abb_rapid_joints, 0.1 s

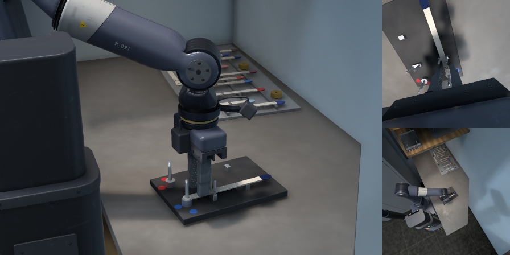R joints 110 5 108 0 67 -28, -44 -277 830, 0 0 -100, -99 -14 0, 21. Torso joints 293. Base. Camera -954 25 1402, 86 -27 -43, -31 -95 -1
MoveAbsJ [110.4,4.7,108.5,-0.1,67.1,-28.3], vmax, fine, tool0;
g_MoveTo 20.9;
Set_torso [292.8];
Set_base [0.0,0.0,0.0];

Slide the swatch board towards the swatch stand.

MoveAbsJ [110.1,2.6,105.5,0.0,72.2,-28.0], vmax, fine, tool0;
g_MoveTo 23.9;
Set_base [0.1,0.0,0.0];
